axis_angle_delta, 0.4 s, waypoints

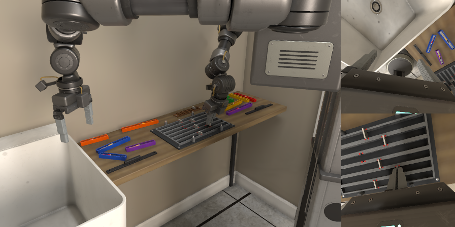R 325 -378 38, 29 -20 -93, -55 -83 0, 3. L 608 177 225, 0 0 -100, 0 -100 0, 110. Base. Camera 99 782 597, 31 -86 -41, -94 -33 -2

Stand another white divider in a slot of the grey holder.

right position: 0.1 0.0 -0.7; rotation: 0.81 0.59 -0.09 0.4; gripper: 0.0
left position: 0.1 0.0 0.0
base: 0.0 0.0 0.0
